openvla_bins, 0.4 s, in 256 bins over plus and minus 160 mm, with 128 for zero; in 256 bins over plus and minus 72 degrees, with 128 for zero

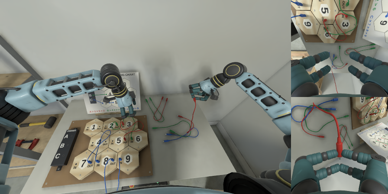R 271 -2 570, -48 49 73, -86 -41 -29, 5, tips 19 -10 107, 19 11 107, -19 5 107, -19 -5 107. L -70 68 499, 23 64 74, -9 -74 67, 40, tips 19 28 112, 19 -28 112, -19 -28 112, -19 28 112. Base. Head -5 48. Camera 670, 0 -67 -74

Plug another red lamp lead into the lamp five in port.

148 107 57 110 129 165 0 128 128 128 128 128 128 128 128 128 128 128 128 128 128 128 128 128 128 90 128 128 128 128 128 128 128 128 128 128 128 128 128 128 128 128 128
